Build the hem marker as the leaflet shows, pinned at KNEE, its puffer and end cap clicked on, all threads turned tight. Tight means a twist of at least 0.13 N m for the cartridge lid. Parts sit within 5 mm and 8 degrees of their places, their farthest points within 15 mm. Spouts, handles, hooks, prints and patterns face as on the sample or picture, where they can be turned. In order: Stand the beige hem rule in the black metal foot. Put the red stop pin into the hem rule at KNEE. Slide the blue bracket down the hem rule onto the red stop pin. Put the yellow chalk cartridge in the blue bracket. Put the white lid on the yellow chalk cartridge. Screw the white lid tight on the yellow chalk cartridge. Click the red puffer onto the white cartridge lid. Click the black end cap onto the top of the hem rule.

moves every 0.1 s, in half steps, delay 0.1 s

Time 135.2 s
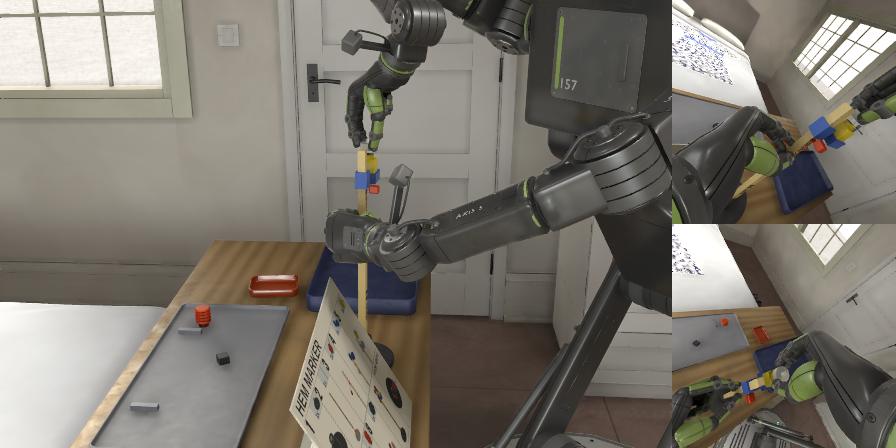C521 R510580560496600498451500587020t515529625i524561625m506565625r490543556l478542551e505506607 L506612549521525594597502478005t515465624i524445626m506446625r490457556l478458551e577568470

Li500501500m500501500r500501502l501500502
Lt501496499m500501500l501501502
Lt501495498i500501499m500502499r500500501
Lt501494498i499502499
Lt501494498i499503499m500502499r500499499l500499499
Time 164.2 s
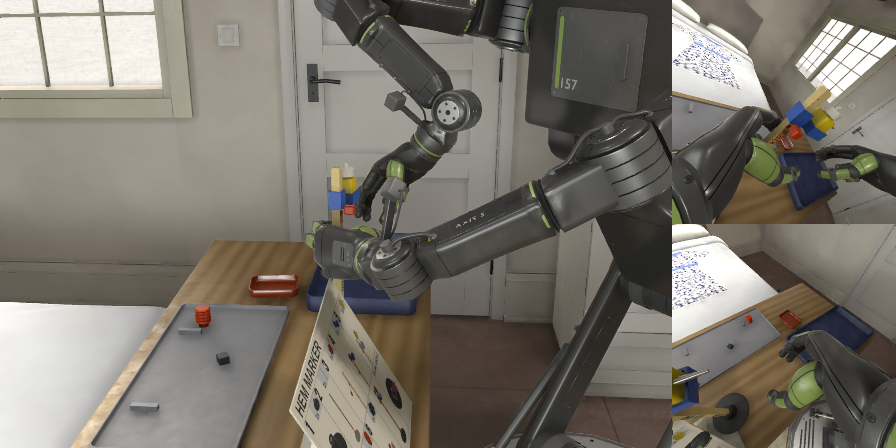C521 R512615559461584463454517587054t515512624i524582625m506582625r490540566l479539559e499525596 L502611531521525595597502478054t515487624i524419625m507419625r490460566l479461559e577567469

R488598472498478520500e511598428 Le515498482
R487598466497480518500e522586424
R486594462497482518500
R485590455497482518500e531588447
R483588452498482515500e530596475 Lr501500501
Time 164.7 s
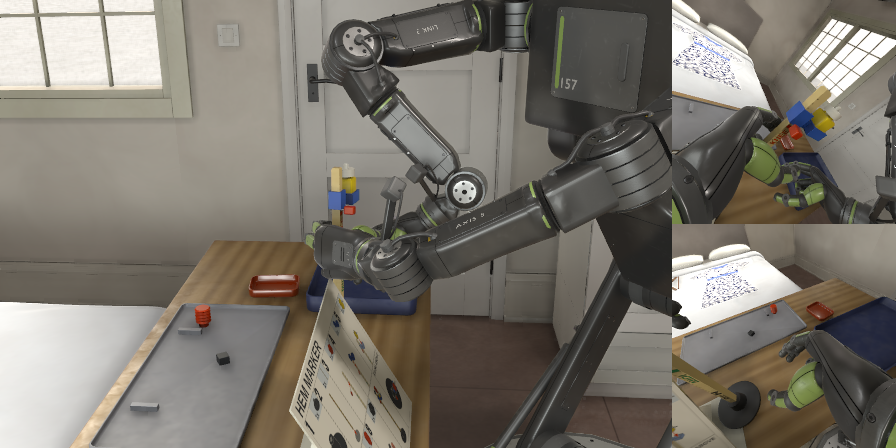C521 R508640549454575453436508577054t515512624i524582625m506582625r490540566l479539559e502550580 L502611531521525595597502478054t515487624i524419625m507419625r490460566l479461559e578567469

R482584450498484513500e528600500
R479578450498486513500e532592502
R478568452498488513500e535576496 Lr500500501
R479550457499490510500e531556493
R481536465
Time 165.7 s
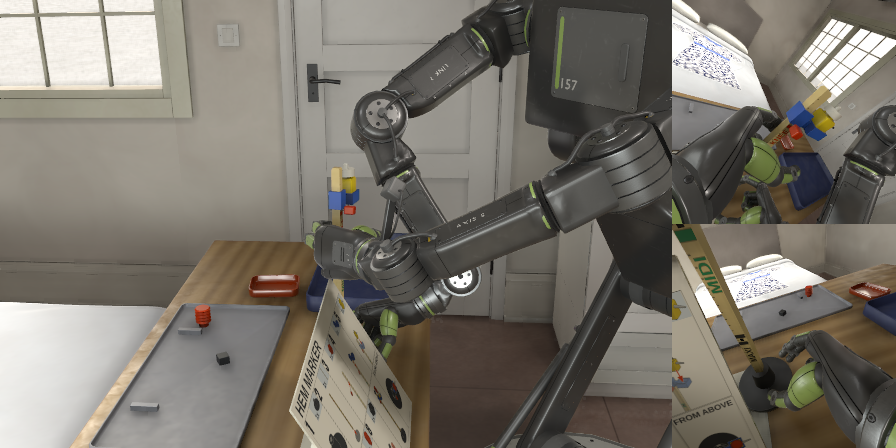C521 R501664529452568445425500566054t515512624i524582625m506582625r490540566l479539559e513579577 L502611531521525595597502478054t515487624i524419625m507419625r490460566l479461559e578567469

hold
R496502500
Rt500502500i500499500m500499500
R493504497t501511499i499494499m500495499r500500499l500501499
R491506493t500502500i500499500m500499500r500501500l501500500 Lr500500501
R488508488t501513498i499493499m500493499r500501499l501500499
R484510484t500498501i500499501m500499501r500500501l500500501
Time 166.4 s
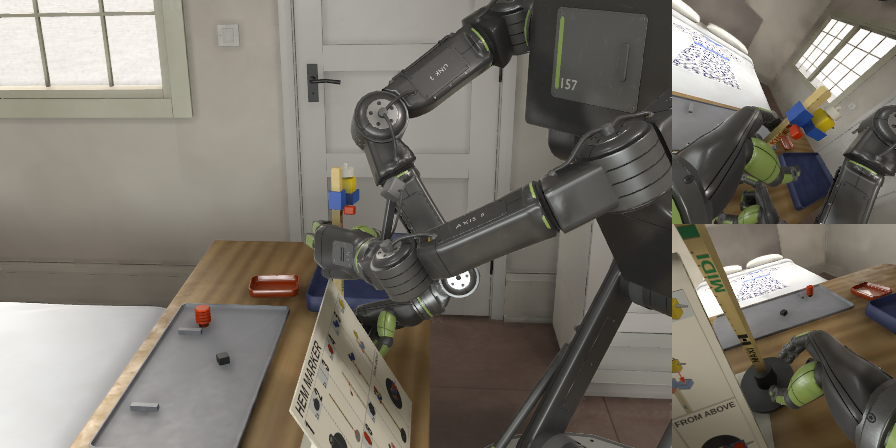C521 R500664528452568445425500566046t515518624i524578625m506579625r490540565l479539559e513579576 L502611531521525595597502478054t515487624i524419625m507419625r490460566l479461559e578567469

R480512482
R480512482t499494501
R483512482
R484510484
R488508488
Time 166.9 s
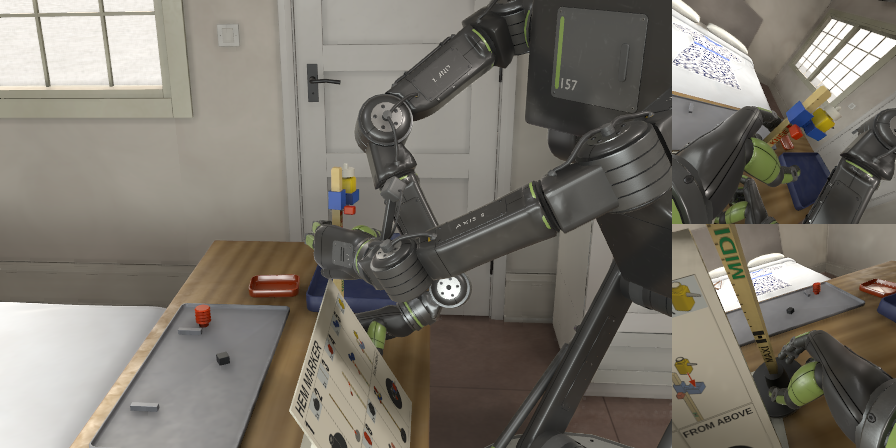C521 R496667523452568445425500566046t515516625i524577626m506577626r490540566l478539560e514580574 L502611531521525595597502478054t515487624i524419625m507419625r490460566l479461559e578567469

R492506495t500506500i500494500m500494500 Lr500500501
R496506498
R499504498t500506500i500493500m500494500
Rt500500499i500493500m500494500
R499502498i500493500m500494500
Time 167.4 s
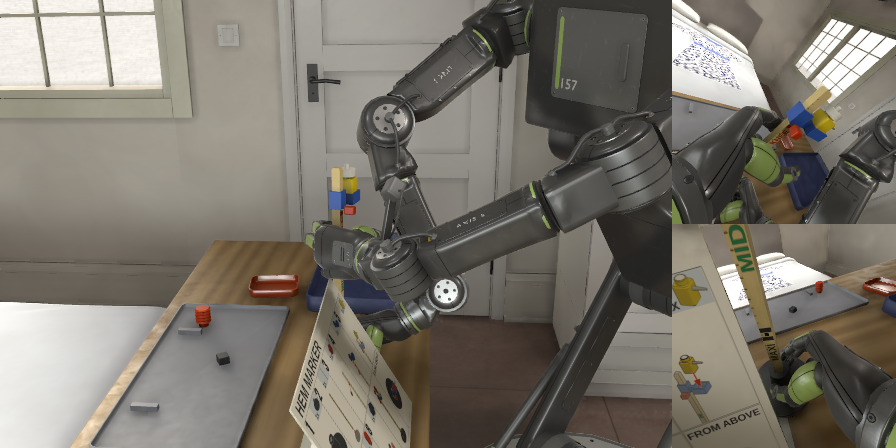C521 R495667522452568445425500566034t515521625i524570626m506571626r490540566l478539560e515581574 L502611531521525595597502478054t515487624i524419625m507419625r490460566l479461559e578567469

Rm500499500
Rt501512498i500496498m500496498r500500499l501500499
Rt502525495i499492497m499491496r500500497l501500497
Rt503532490i498485494m499485493
Rt503530491i498484495m499484494r500500497l501500497 Lr499501500
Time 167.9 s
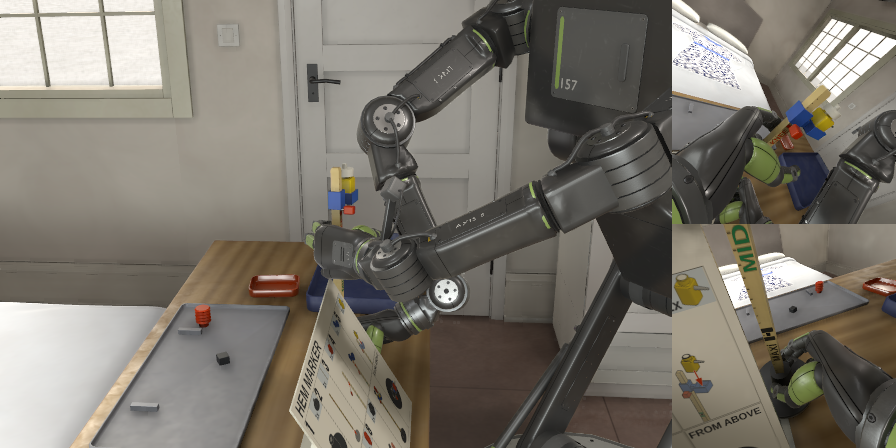C521 R495667522452568445425500566029t515523624i524566625m506569625r490540564l479539558e515581573 L502611531521525595597502478054t515487624i524419625m507419625r490460566l479461559e578567469

R498504501i497483494m500483493r500500497
Rm500483494r500500497l500500498
R500504500t503530490r500500497l500500498
hold
R500504500i498484495m499484494r500501497l500501498 Lr500499500
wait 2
R499504503r499501498l500501498 L496502505r501500500
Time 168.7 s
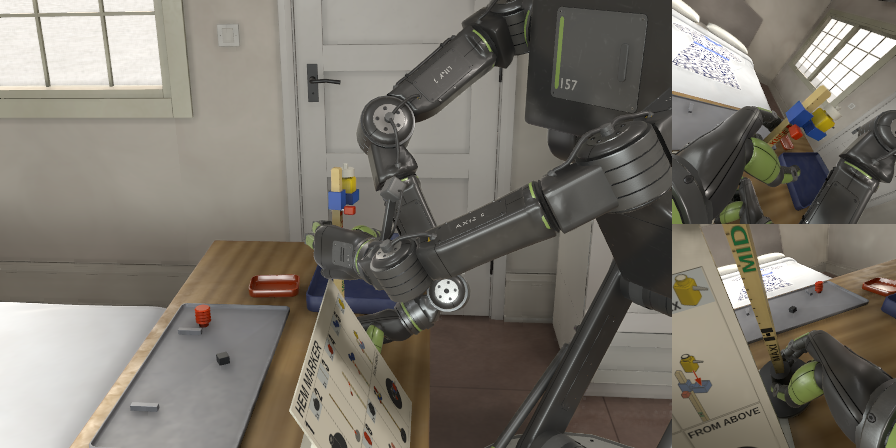C521 R495667522452568445425500566028t515523624i523565625m506568625r490541558l479540553e515581573 L502611532521525595597502478054t515487624i524419625m507419625r490460566l479461559e578567469

R501504506 L498502508
R502504511500502500500 L501504513
R502504515500504500500r500502499l500501500 L501504518
R504504523 L502504522r500500501
R507504528500506500500 L503504524
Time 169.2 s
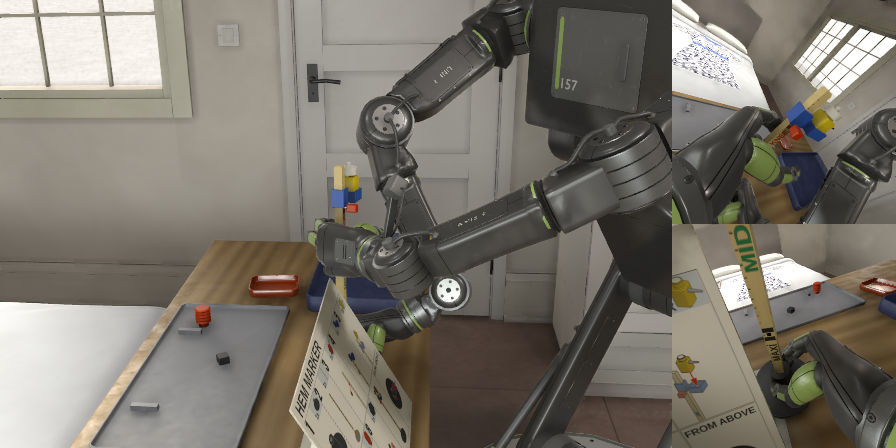C521 R496667523451568445425500567029t515523624i523565625m506568625r490542556l478542551e515581574 L503611534521525595597502478054t515487624i524419625m507419625r490460566l479461559e578567468

R507504528500508500500 L505504527
R506504529 L506504529
R507504531502506499500 L506504529r499500501
R508504533502508499500 L504506530501500497500
R509506534500508500500t501531490 L503506528
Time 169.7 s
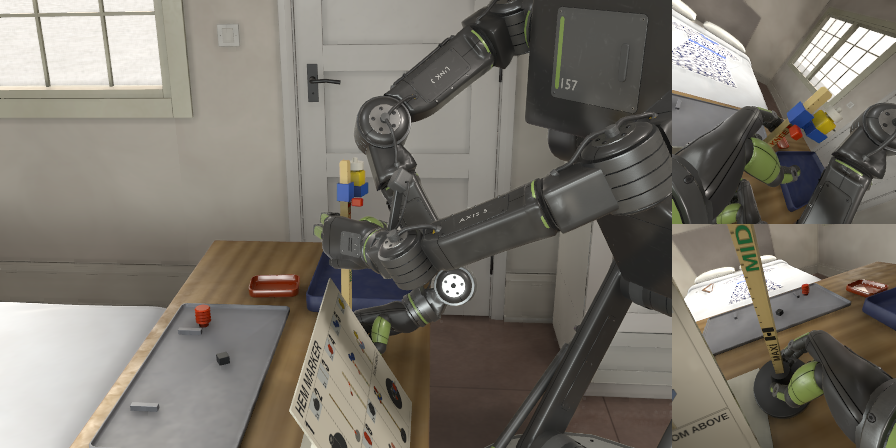C521 R498667530448568448429500570029t516523624i523565625m506568625r490543556l478542551e514581577 L505611541521525595597502477054t515487624i524419625m507419625r490460566l479461559e578567468

R509506534500508500500 L504504526
R508508533500508500500 L501504518r500499501
R507508531500508500500
R507508531
R508508533502506499500
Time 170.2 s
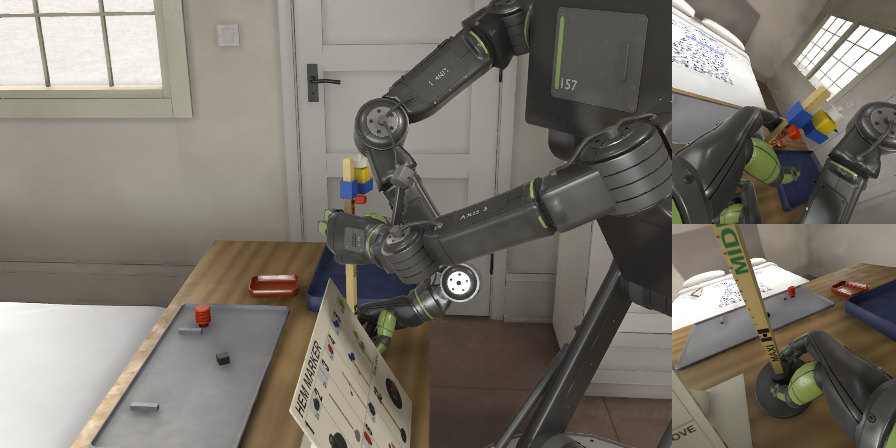C521 R501668538445568451433500574029t514523624i523565625m506568625r490543556l478542551e514583580 L506611545522524595597501477054t515487624i524419625m507419625r490459566l479461559e578568468

R508508533502508499500 L496504500
R511506538502510499500t501532489i498486495m500486495 Lr500500499
R511506542501508497500
R512506544502508499500
R511506542500508500500
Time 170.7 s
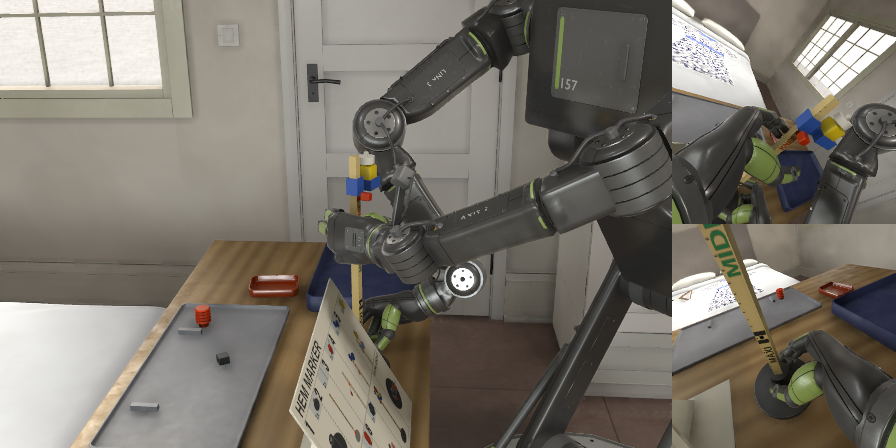C521 R503668544443568454437501578029t515522625i523564625m507567625r490543556l478542551e513584583 L506611545522524595597502477054t515487624i524419625m507419625r490459566l479461559e578568468

R509506539500508500500
R507506535502506499500
R507506531502506499500
R506506529
R505506525502504499500
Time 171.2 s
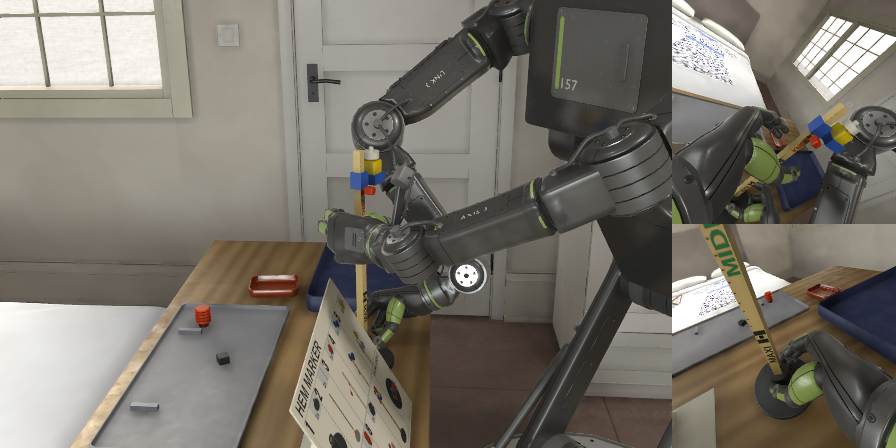C521 R505668551441567456441501581029t515521625i523564625m507567625r490543556l478542551e513585586 L506611545522524595597502477054t515487624i524419625m507419625r490459566l479461559e578568468

R503506521
hold
hold
hold
hold
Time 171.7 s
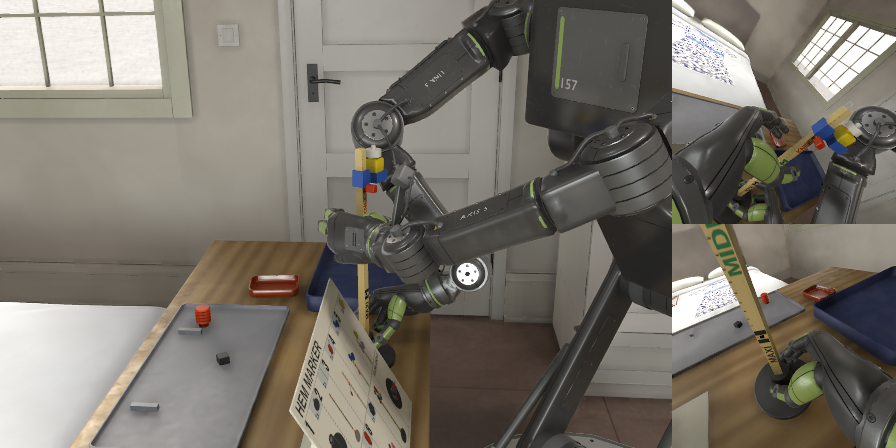C521 R506668553440568457442500582029t515522625i523564625m507567625r490543556l478542551e513585587 L507611545522524595597502477054t515487624i524419625m507419625r490459566l479461559e578568468

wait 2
R497504502t500519495i499493498m499493498
R497504499t500502500i500499500m500499500
Rt500498500i500502500m500502500
R497504499t500496500i500504500m500503500
Rt500493500i500511500m500509500r500499502l500499501
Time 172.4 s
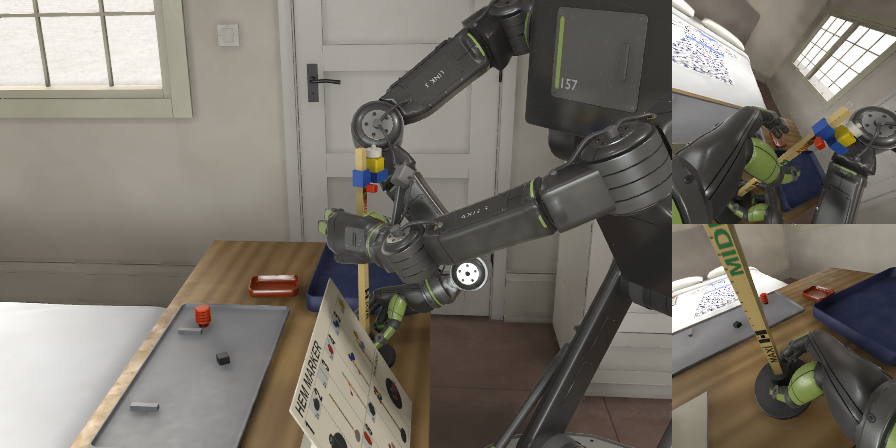C521 R506668553440568458442500582032t515520625i524565626m507568625r490543556l478542551e513585587 L507611545522524595597501477054t515487624i524419625m507419625r490459566l479461559e578568468

Rt500492500i500513500m500511500r500498504l501498503
Rt500497500i500508500m500507500r500497505l501498506
Rt500501500m500502500r500499506l500500504
R499502503l500500502
R506498506r500501503l500500502
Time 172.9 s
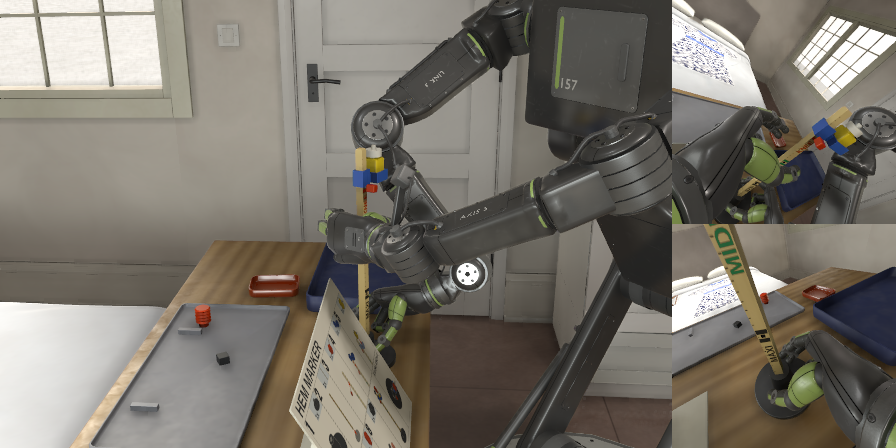C521 R506668553440568458442500582051t515513625i524578625m507579625r490540561l479540556e513585587 L506611545522524595597501477054t515487624i524419625m507419625r490459566l479461559e578568468

R512492512500502500500r500500502
R517486520499502498500r500500502
R519472533498504497500l501500501
R519456544497508495500
R517442553495512491500l500499501
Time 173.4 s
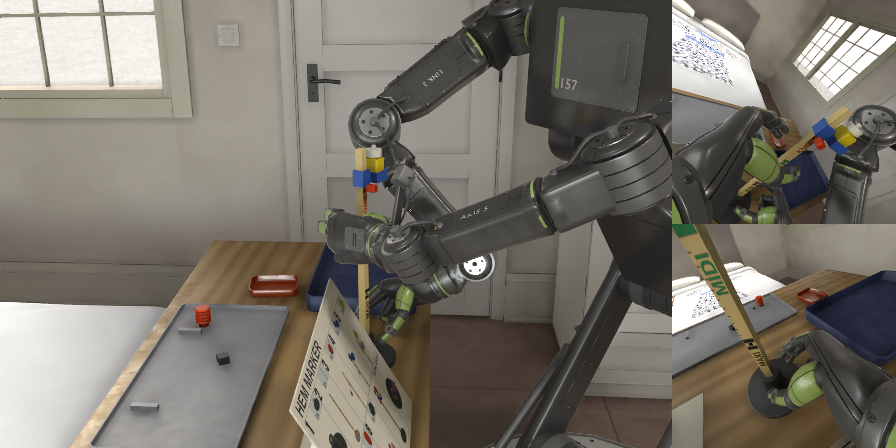C521 R510664558440568458444501583049t515515625i524578625m507579625r490541565l478540558e511584590 L506611545522524595597502477054t515487624i524419625m507419625r490459566l479461559e578568468

R514432559492514491500l500499501
R509424562492516491500
R508424560494518490500
R506428552495522491500e482466541
R505434544498526492500e484462512
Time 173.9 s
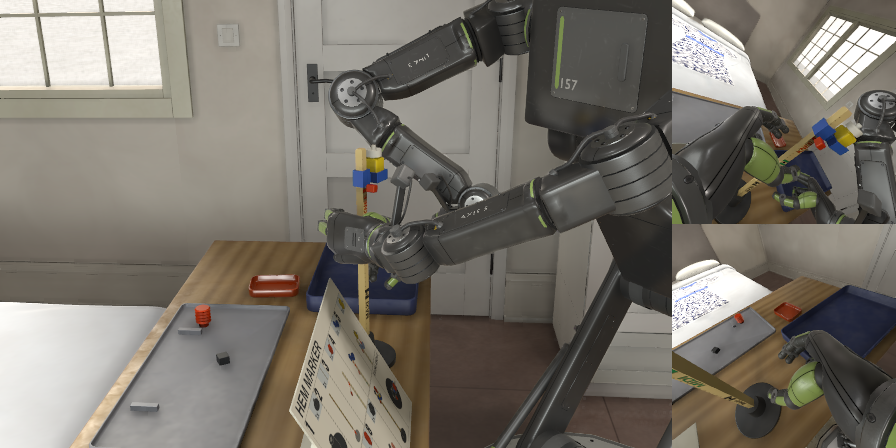C521 R515645573441571462456511589049t515515625i524578625m507578625r490541566l478539560e503573605 L506611545522524595597501477054t515487624i524419625m507419625r490459566l479461559e578568468

R506440534500530493500e484458484
R505446525501534495500e488460468
R504450519503538493500e491462466
R503452517504538495500e492468475
R503452517504538495500e492470484
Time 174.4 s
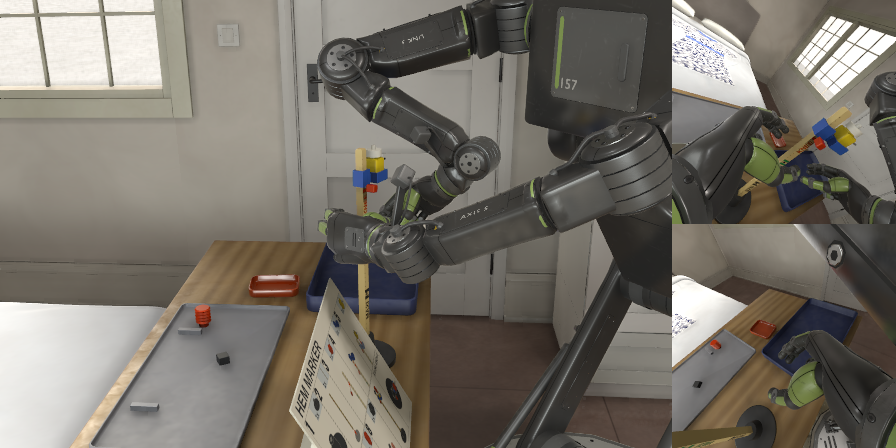C521 R518628583437575479483513598049t515515625i524578625m507578625r490541566l479539560e499560606 L506611545521524595597502478054t515487624i524419625m507419625r490459566l479461559e579568468

R503452517504538495500e493462481
R503452517504538495500e491446477
R503452517504538495500e495438475
R500450516503538493500e497428483 Le515498482
R499448514502534492500e500422493
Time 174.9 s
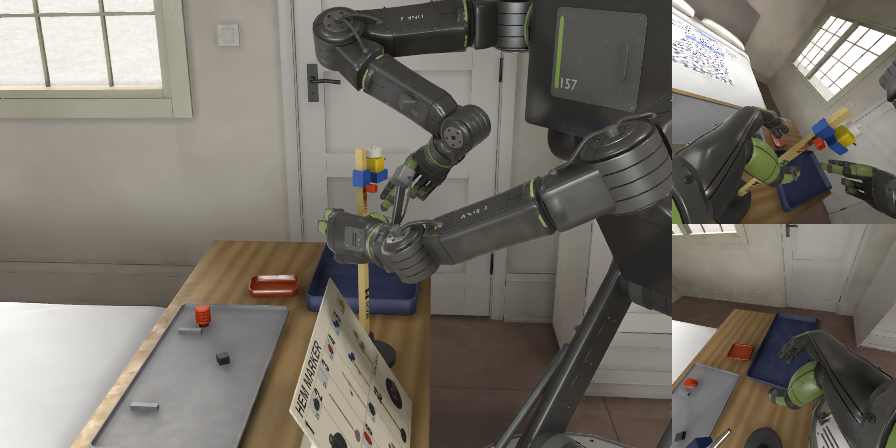C521 R520614588438578504518510598049t515515625i524578625m507578625r490541566l479539560e497546605 L506611545522524595597502477054t515487624i524419625m507419625r490459566l479461559e578568468

R492444510501528490500e504424507
R481436500497520488500e507432528
R469428488491510482500e513436546
R460420480487498478500e523422549
R453414472484490477500e525430550
